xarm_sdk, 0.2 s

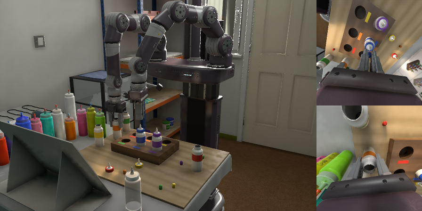R 384 -203 83, -1 0 -100, -22 98 0, 39. L 450 1 187, -1 0 -100, 94 33 -1, 11. Base. Camera 1358 728 597, -79 -54 -30, -57 82 -1
right.set_servo_cartesian([384.5, -202.8, 83.2, 179.8, -0.6, -167.4])
right.set_gripper_position(356)
left.set_servo_cartesian([449.8, 0.7, 186.6, -179.6, -0.4, 109.5])
left.set_gripper_position(98)
base.move(0.0, 0.0, 0.0)

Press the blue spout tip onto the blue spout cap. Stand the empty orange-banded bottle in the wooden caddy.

right.set_servo_cartesian([384.3, -202.7, 83.3, 179.8, -0.6, -167.4])
right.set_gripper_position(266)
left.set_servo_cartesian([448.5, 2.2, 171.8, -179.6, -0.4, 109.5])
left.set_gripper_position(0)
base.move(0.1, -0.1, 0.0)
